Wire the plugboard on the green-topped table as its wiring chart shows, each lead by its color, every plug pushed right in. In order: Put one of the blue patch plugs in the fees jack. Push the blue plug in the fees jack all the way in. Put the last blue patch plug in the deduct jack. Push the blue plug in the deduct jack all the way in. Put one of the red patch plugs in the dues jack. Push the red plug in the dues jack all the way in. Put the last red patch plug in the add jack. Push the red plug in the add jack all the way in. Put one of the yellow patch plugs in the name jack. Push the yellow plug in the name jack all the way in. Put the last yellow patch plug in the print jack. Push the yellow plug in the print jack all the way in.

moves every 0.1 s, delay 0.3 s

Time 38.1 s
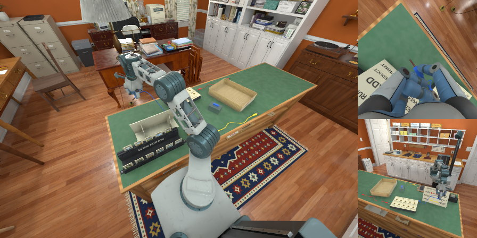C550 R430625414487596525583497556000t500519632i514500660m500481597r488500659e488569347 E470550

R552472505512495481500
R556474503511495481500
R556477500510495480500
R557479497510495480500
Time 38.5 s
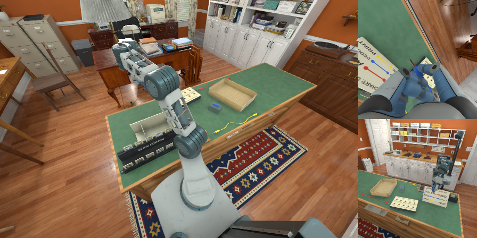C550 R449610420505591541575469559000t500519632i514500660m500481597r488500659e483560339 E470550

R559482494509495480500
R560484493508495480500
R559486492507495482500
R559488490505496485500
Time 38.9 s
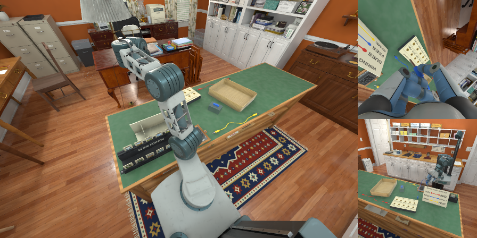C550 R470601420522582553561447558000t500519632i514500660m500481597r488500659e487556333 E470550

R561490489504497489500
R560492489503498492500e542497479
R560495489501499495500
R560500489500500497500
